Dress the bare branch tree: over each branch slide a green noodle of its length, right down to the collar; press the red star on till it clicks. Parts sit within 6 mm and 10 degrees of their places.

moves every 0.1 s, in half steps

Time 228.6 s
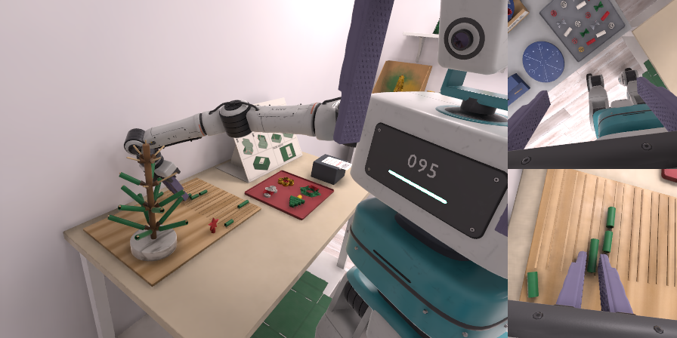C526 R449640474540586533579486440018e493559448 L529522297500600500459500591128e594478267

hold
R500502500500500500482
hold
hold
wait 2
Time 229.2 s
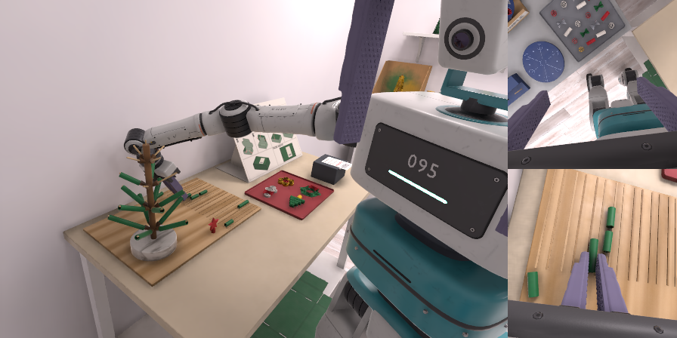C526 R449640474540586533579486440011e493559448 L529523297500600500459500591128e594478267

hold
hold
hold
R500492500
R501478498499500502500
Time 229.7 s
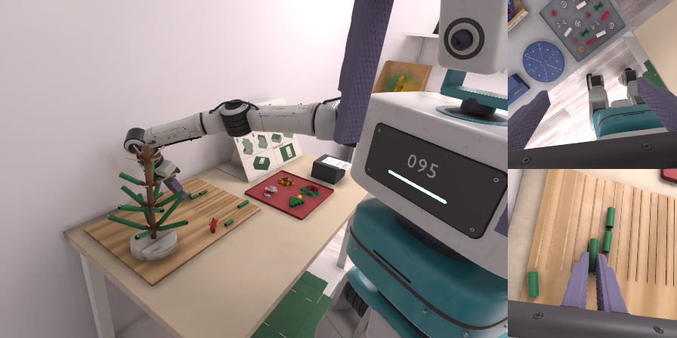C526 R449639474540586533579486440011e493559449 L529523297500600500459500591128e594478267

R501450488495502506500
R503426475491506513500
R509416457486508519500
R517418443481510523500
